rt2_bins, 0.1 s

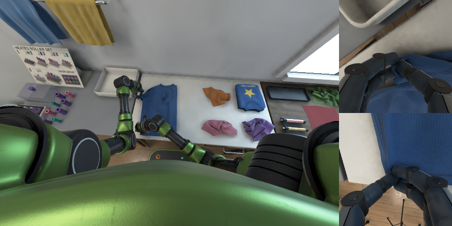R 287 206 814, 0 23 -97, 4 -97 -23, 0, tips 0 -6 146, 12 5 147, -12 3 146. L 573 270 824, 0 3 -100, 75 -67 -2, 0, tips 0 8 146, 12 -4 147, -12 -4 147. Base. Head 3 66. Camera 92 4 1600, 41 2 -91, 5 -100 0

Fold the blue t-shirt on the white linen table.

0 128 128 128 128 128 128 255 128 128 128 128 128 128 128 128 128 128 128 128 128 128 128 255 128 128 128 128 128 128 128 128 128 128 128 128 128 128
